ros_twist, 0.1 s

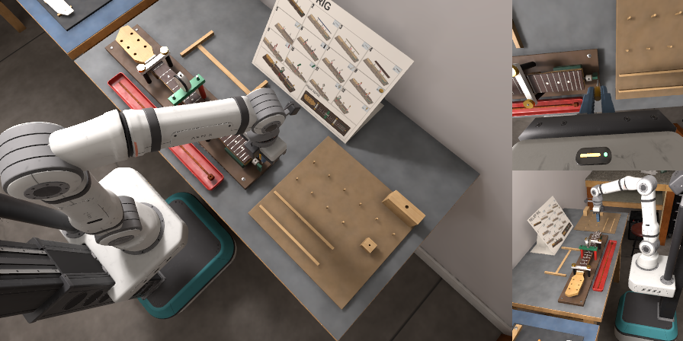R 451 -161 139, -2 -1 -100, 0 -100 1, 11. Camera 251 -363 891, 20 23 -95, 72 -70 -2

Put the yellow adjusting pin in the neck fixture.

twist: {linear: {x: -0.015, y: 0.050, z: -0.048}, angular: {x: 0.00, y: 0.00, z: 0.00}}
gripper: {position: 0.000}
